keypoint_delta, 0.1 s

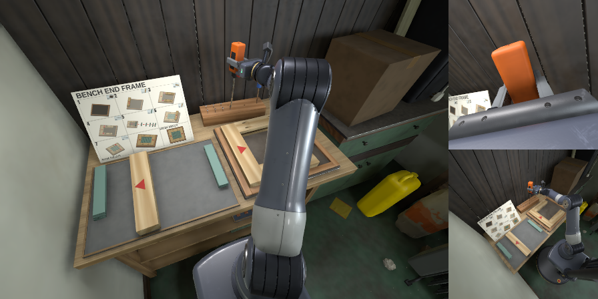R 42 352 798, -62 4 78, 78 13 61, 42. Base. Head -20 49. Camera 680, 0 75 66, 100 0 0

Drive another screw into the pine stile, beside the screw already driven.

R464507541498501493479489487 B500500500 E501499
